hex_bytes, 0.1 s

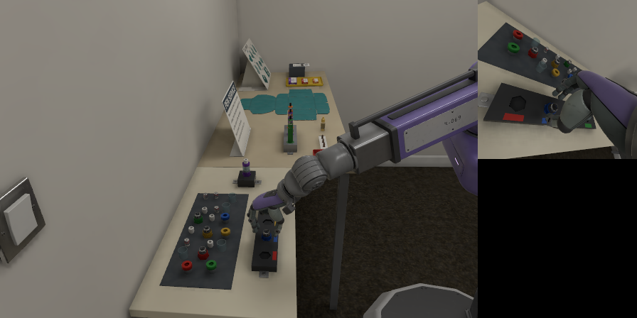R 35 624 784, -1 100 3, -87 -2 49, 39, tips 15 21 122, 24 74 123, 6 75 123, -8 30 72, -18 31 64. Base. Camera 671, -3 46 89, 100 6 0

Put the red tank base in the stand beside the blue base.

85B85F7D18017FD81A925800800800800800800800800800800800800800800800800800800
